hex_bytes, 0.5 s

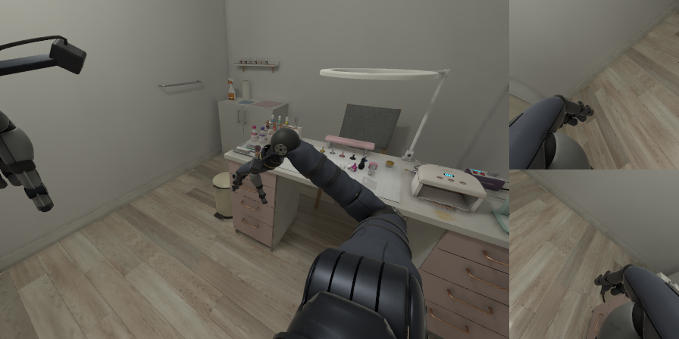R -18 378 493, 0 100 0, -81 0 58, 96, tips 15 -12 123, 21 106 124, 4 106 125, -13 107 122, -28 104 102. L -329 167 232, 0 100 0, 81 0 -58, 96, tips 15 12 123, 21 -106 124, 4 -106 125, -13 -107 122, -28 -104 102. Base. Head -54 30. Camera 1292, 0 50 86, 100 0 0

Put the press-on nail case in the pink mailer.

80D8137FF8008008000008008008008008008008008008008008008008008008007EE801802800800800000800800800800800800800800800800800800800800800900817A65800800
